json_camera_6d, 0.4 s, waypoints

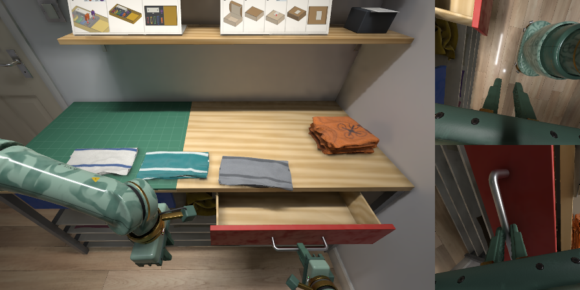R 283 356 627, 1 -24 97, -1 -97 -24, 12. L -122 255 451, 13 73 67, 0 67 -74, 22. Base. Head 0 43. Camera 1369, 0 -73 -68
{"right": {"position": [0.283, 0.356, 0.627], "rotation": [-1.000, 0.003, 0.008, -0.005, -0.971, -0.241], "gripper": 0.012}, "left": {"position": [-0.122, 0.255, 0.451], "rotation": [0.992, -0.095, -0.085, 0.002, 0.672, -0.740], "gripper": 0.022}, "base": [0.000, 0.000, 0.000], "head": [0.001, 0.750]}

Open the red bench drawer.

{"right": {"position": [0.283, 0.363, 0.615], "rotation": [-1.000, 0.002, 0.006, -0.003, -0.970, -0.244], "gripper": 0.000}, "left": {"position": [-0.122, 0.255, 0.450], "rotation": [0.992, -0.096, -0.085, 0.001, 0.673, -0.740], "gripper": 0.022}, "base": [0.000, 0.000, 0.000], "head": [0.002, 0.751]}
